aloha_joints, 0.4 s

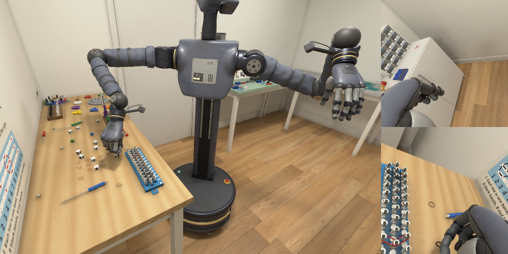R joints 90 70 -120 121 32 -41 68, 485 -278 60, 5 1 -100, 98 21 5, 0, tips 17 41 107, 19 51 108, 7 44 67, -10 42 60, -22 40 54. L joints -7 70 48 121 79 -99 16, 389 459 320, 0 0 -100, -100 0 0, 96, tips 15 12 123, 21 -106 124, 4 -106 125, -13 -107 122, -28 -104 102. Torso joints 657. Base. Camera 1032 164 530, -86 -21 -47, -25 97 3
[-0.128, 1.230, 0.836, 2.115, 1.380, -1.721, 0.283, 1.00, 0.015, 0.012, 0.123, 0.021, -0.106, 0.124, 0.004, -0.106, 0.125, -0.013, -0.107, 0.122, -0.028, -0.104, 0.102, 1.574, 1.224, -2.097, 2.106, 0.560, -0.709, 1.195, 0.00, 0.017, 0.041, 0.107, 0.019, 0.051, 0.108, 0.007, 0.044, 0.067, -0.010, 0.042, 0.060, -0.022, 0.040, 0.054, 0.657, 0.000, 0.000, 0.000]

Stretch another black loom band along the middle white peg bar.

[-0.137, 1.222, 0.839, 2.119, 1.374, -1.718, 0.280, 1.00, 0.015, 0.012, 0.123, 0.021, -0.106, 0.124, 0.004, -0.106, 0.125, -0.013, -0.107, 0.122, -0.028, -0.104, 0.102, 1.662, 0.953, -2.149, 1.954, 0.858, -0.621, 0.926, 0.00, 0.018, 0.045, 0.104, 0.020, 0.048, 0.106, 0.007, 0.044, 0.067, -0.011, 0.042, 0.060, -0.021, 0.040, 0.054, 0.660, 0.000, 0.000, 0.000]
